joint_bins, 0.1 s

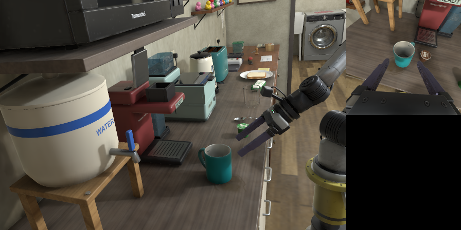R joints -44 -54 52 128 108 -25 92, 271 124 115, 76 16 -64, 21 -98 0, 80. Camera 168 843 525, 36 -85 -39, -93 -34 -11

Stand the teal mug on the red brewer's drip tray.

129 112 157 118 102 127 152 255
